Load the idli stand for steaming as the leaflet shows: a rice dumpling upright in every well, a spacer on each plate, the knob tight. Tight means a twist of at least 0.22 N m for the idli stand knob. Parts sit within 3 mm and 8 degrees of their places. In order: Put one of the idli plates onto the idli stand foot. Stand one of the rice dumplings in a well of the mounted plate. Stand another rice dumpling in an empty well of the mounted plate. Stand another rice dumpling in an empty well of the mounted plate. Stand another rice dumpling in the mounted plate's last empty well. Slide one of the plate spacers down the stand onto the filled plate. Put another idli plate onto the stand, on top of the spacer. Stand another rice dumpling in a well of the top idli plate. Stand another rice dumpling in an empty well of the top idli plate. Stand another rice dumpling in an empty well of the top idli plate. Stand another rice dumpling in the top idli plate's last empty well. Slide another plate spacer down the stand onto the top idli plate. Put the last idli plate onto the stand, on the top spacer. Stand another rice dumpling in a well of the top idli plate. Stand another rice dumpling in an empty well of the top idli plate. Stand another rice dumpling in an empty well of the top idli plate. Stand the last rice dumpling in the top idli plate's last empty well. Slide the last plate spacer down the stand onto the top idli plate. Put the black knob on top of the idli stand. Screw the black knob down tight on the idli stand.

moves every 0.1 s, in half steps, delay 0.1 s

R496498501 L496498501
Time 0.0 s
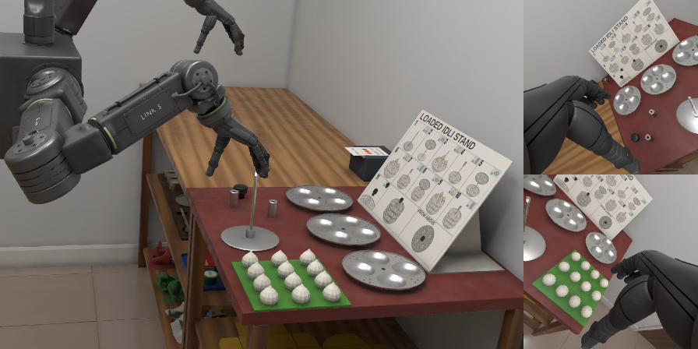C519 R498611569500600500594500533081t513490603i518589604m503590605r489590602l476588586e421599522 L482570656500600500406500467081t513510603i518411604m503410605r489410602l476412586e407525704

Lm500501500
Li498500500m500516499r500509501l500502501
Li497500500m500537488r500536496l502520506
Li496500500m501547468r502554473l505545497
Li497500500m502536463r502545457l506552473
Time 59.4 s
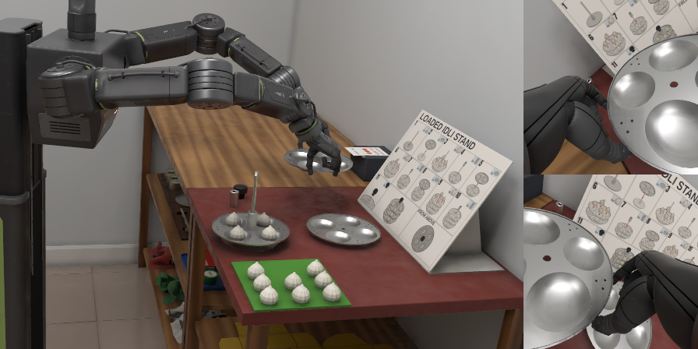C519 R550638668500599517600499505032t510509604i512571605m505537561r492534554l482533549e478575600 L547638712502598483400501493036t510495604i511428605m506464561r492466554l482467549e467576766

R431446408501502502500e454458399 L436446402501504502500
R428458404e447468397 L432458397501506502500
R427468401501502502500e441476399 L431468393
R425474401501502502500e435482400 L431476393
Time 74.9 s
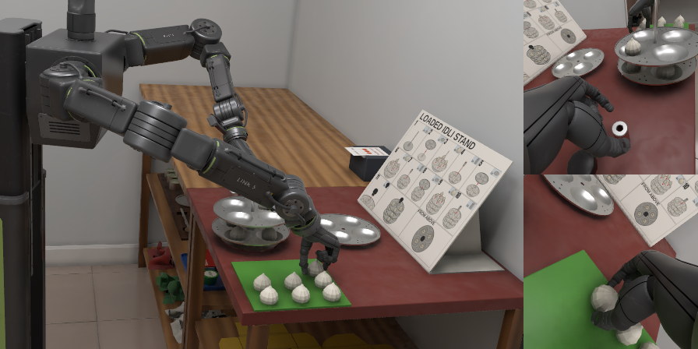C519 R545668591500600500586500551022t513514605i512561605m506537562r491534556l482533550e459593563 L498659681476588459413500550027t512488604i513434605m506464562r492466556l482468550e464584772

Rt500501500i500499500
Rt500505499i501495499m500500499r500500499
R498496501t500506499i501494499m500500497r500500497l501500498
R498486501t500507499i501493499
R494472502m500500497
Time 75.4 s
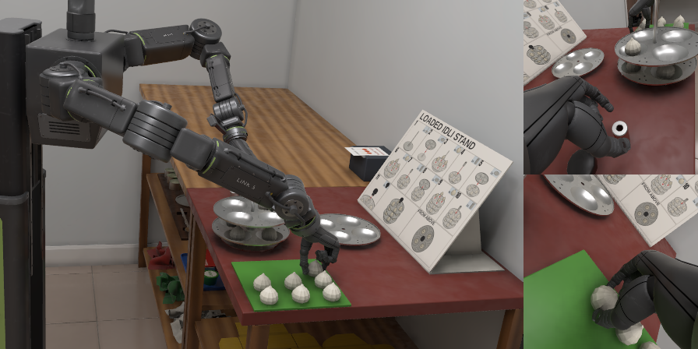C519 R544668591500600500586500551020t513516604i513560605m506537561r491534555l482533549e459593563 L498659681476588459413500550027t512488604i513434605m506464562r492466556l482468550e464584772

R474454510m500500497r500500498l500500498
R450442521t501506499r500500498
R424436531502506499500m500500498e441456455
R407436540502516501500r500501498l500501499e428472448
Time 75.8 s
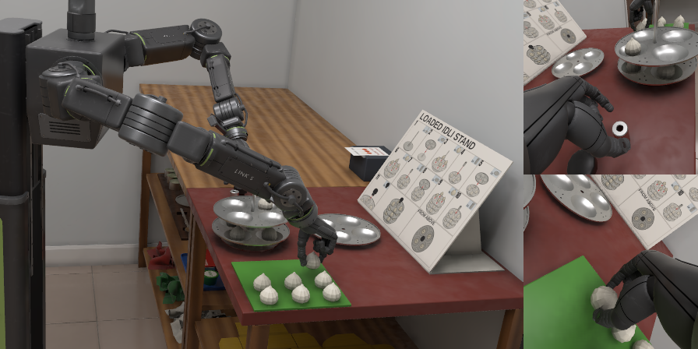C519 R540661592500600499586500551018t513517604i513559605m506537557r492533552l482533546e454586558 L499659681476588459413500550027t512488604i513434605m506464562r492466556l482468550e464584772

R399440546501524502500e424492447
R397446553500530500500e431496456
R400458563500534500500e447500468
R402470572500536500500e470500484
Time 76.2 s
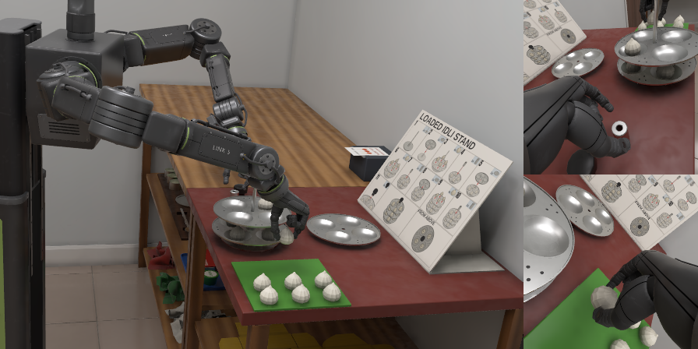C519 R524652600500600500592500539018t513517604i513558605m506537556r492534550l482534546e442585550 L498659681476588459413500550027t512488604i513434605m506464562r492466556l482468550e465584772

R408486583500536500500
R413500588500536500500t500506500i500494499r500501499l501500499
R422512583502528499500
R434518574502520499500
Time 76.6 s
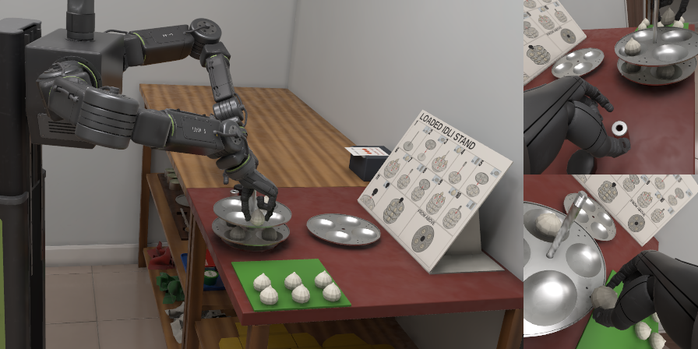C519 R509650613500600500598500520017t513517605i513558605m506537556r492535550l482534545e442586550 L498659681476588459413500550027t512488604i513434605m506464562r492466556l482468550e465584772

R456514548
R476508526500506500500
hold
hold
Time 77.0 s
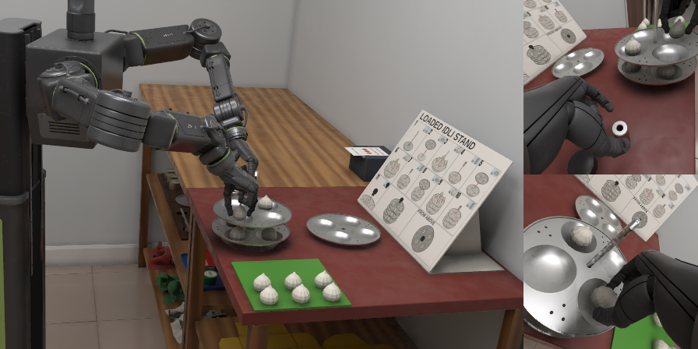C519 R502652620501600500599499513017t513518605i512558605m506537556r492535549l482534545e446587552 L499659681476588459413500550027t512488604i513434605m506464562r492466556l482468550e465584772

hold
hold
R498506501t500503499i501497499
R500512500t500499500i500501500
R500508500
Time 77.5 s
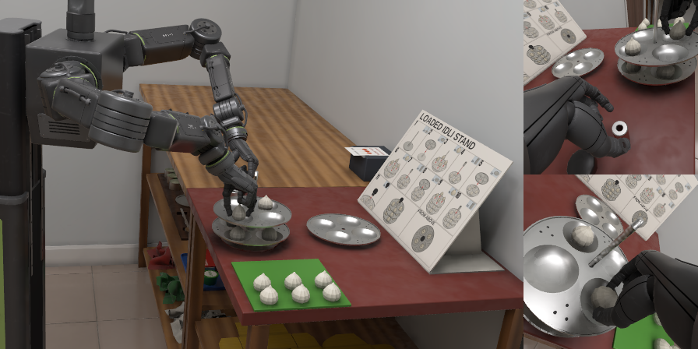C519 R502653621500600500599500513018t513517605i512558605m506537556r492535549l482534545e446587552 L498659681476588459413500550027t512488604i513434605m506464562r492466556l482468550e465584772

R498498501t500498500i500502500
R498486501t500498500i500502500
R498476501t500497500i500503500
R498464501t500493500i500508500m500500502r500500502l500500501e496478499
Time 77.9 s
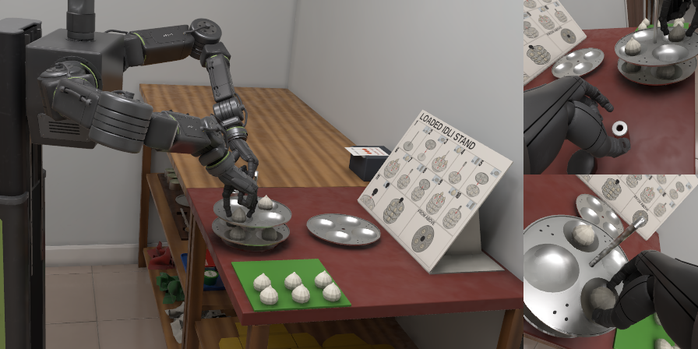C519 R502653621500600500599500513021t513515605i512561605m506537556r492535549l482534545e446587552 L498659681476588459413500550027t512488604i513434605m506464562r492466556l482468550e465584772

R501456496500498500500t500489500i500513500m500500504r500498503l500499503
R520468467496490499500t500491500m500500505r500498503
R541490434491482498500t500495500i500506500r500499503l500500503
R558512406489474497500l500500502
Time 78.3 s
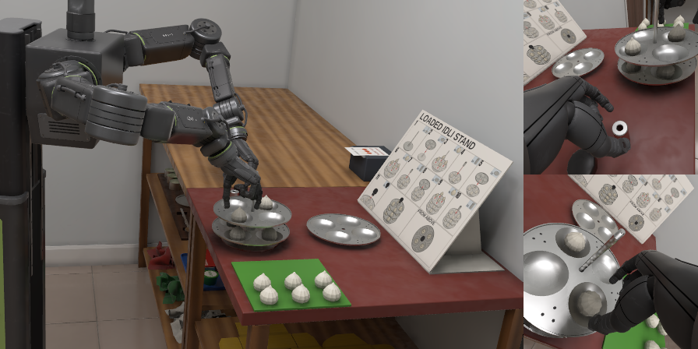C519 R504647618500600499599500516036t513506605i512573605m506536560r492533552l482533547e444584552 L498659681476588459413500550027t512488604i513434605m506464562r492466556l482468550e465584772

R568526390486470496500m500500501r500500502
R570532384486470494500l500500501
R572534383486468494500r500500501
R571534381486468494500r500501501l500500501
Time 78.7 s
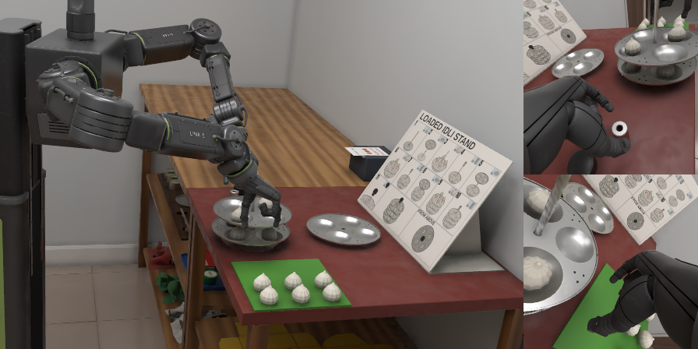C519 R515652600503600492595500532038t513505605i512573605m506536562r492533554l482533549e438586548 L499659681476588459413500550027t512488604i513434605m506464562r492466556l482468550e465584772

R572534383485468492500
R567532388485472492500
R560528401486474494500
R541518434
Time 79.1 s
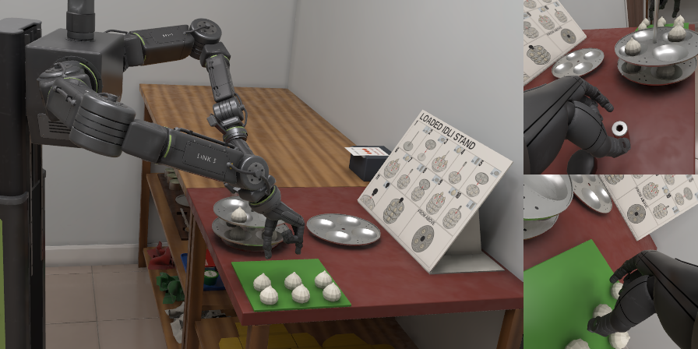C519 R529658579508598485587500550038t513505605i512573605m506536562r492534555l482533550e440588549 L499659681476588459413500550027t512488604i513434605m506464562r492466556l482468550e464584772

R521508467
R505502490497496497500
hold
hold
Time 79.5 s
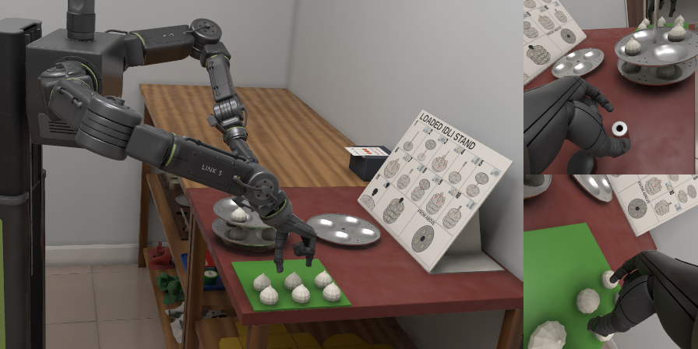C519 R532659574510598483585501553038t513505605i512573605m506536562r492534555l482533550e441589550 L499659681476588459413500550027t512488604i513434605m506464562r492466556l482468550e464584772

hold
R499516502t500503500i501496500
R499534502
R499548502i500496500
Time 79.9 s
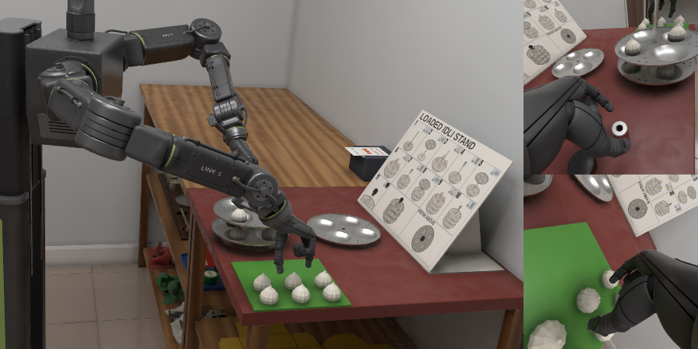C519 R532661574511598482584500554035t513506605i513572605m506536562r492534555l482533550e441589550 L498659681476588459413500550027t512488604i513434605m506464562r492466556l482468550e465584772

R499548502t500502500i500495500
R499534502t500502500
Rt500503500i500495500
Ri500495500
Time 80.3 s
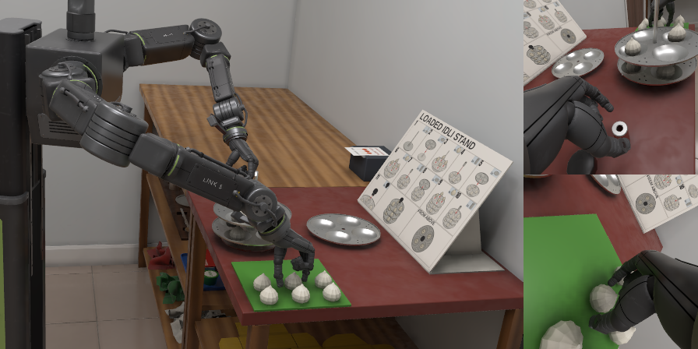C519 R532668574511598482584500553030t513509605i513566605m506536562r492534555l482533550e443592551 L499659681476588459413500550027t512488604i513434605m506464562r492466556l482468550e465584772

Rt500504500i500495500
Ri500495500
Rt500504500i500495500
Rt500505500i500495500
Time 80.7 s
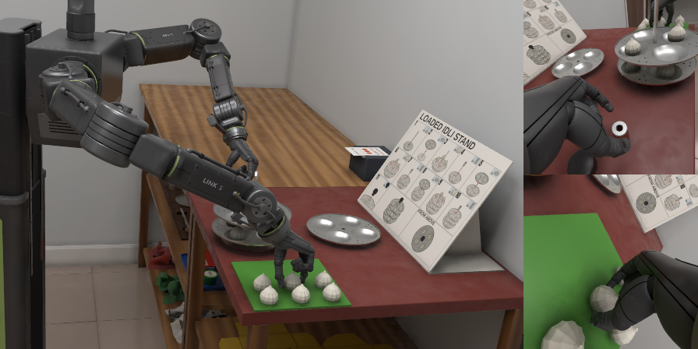C519 R532668574511598482584500553023t513513605i513560606m506536562r492534555l482533550e444592551 L498659681476588459413500550027t512488604i513434605m506464562r492466556l482468550e464584772

Ri500494500
R496486501t500503499i500497499
R493472506t500507499i501493498m500500498r500500498l501500498
R476452524i501494498m500500497
R454438549t500508499i501493499r500500497
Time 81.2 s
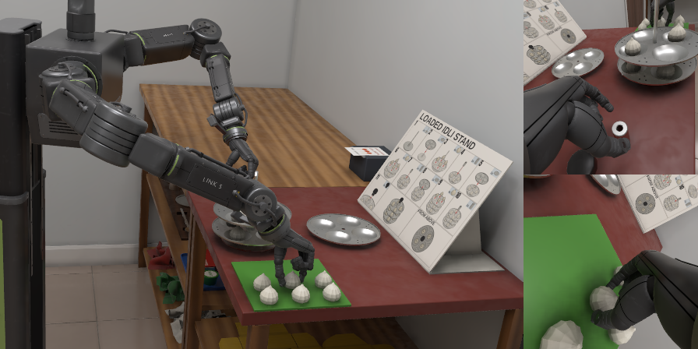C519 R532666575511598482584500554020t513514605i513557605m506537561r492534554l482533549e442591550 L499659681476588459413500550027t512488604i513434605m506464562r492466556l482468550e465584772

R430432573500488500500m500500497l500500498
R413434588500474500500m500500497r500500498l500500498
R404440597500462500500r500500498e451484481
R400446600500456500500e456490484
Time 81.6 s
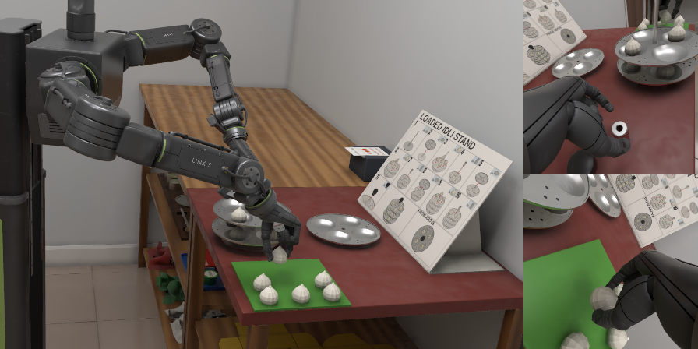C519 R521655586513598483580500560019t513515605i513557606m506537557r492534552l482533547e433589546 L498659681476588459413500550027t512488604i513434605m506464562r492466556l482468550e465584772

R401450604501454502500r500501498l500501499
R402454606501452502500
R403456610501452502500
R408460613501452502500
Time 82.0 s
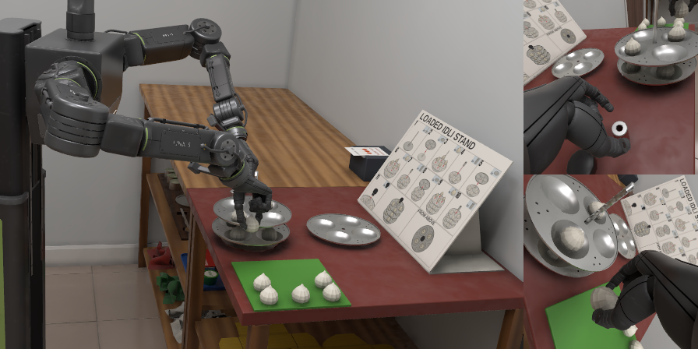C519 R505647603517598486562500578018t513516604i513557606m506537556r492535550l482534545e428588544 L498659681476588459413500550027t512488604i513434605m506464562r492466556l482468550e465584772

R420468617501454502500
R437482621501456502500e554474520
R470504617501458502500e587470539
R502528608501464502500e605474552
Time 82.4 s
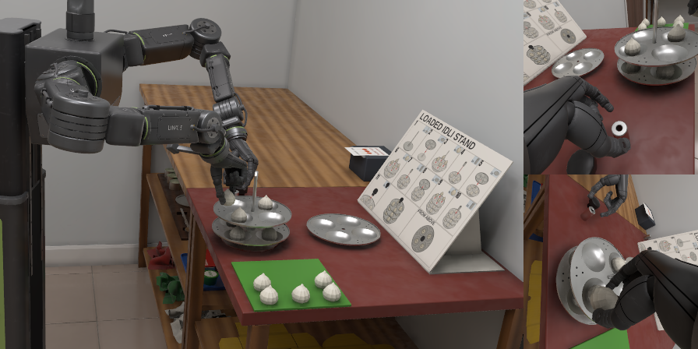C519 R493642622520598491540501592018t513516604i513556606m506537556r492535550l482534545e435584547 L498659681476588459413500550027t512488604i513434605m506464562r492466556l482468550e465584772

R528552594502474501500
R538562579502484501500
R528550552
hold
